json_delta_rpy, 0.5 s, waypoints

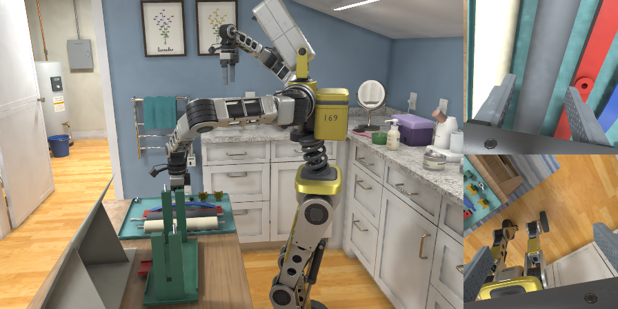R 380 -238 482, 0 0 -100, 0 -100 0, 110. L 453 226 80, -1 0 -100, 34 -94 0, 54. Base. Camera -62 1388 635, 25 -93 -28, -97 -25 -2

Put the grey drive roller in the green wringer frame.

{"right": {"position": {"x": 0.1, "y": -0.1, "z": -0.1}}, "left": {"position": {"x": -6.1, "y": -2.7, "z": -49.5}, "rotation": {"roll": -0.2, "pitch": -0.4, "yaw": 0.0}, "grip": 0.52}, "base": {"forward": -0.1, "left": 0.0, "turn_left": 0.0}}
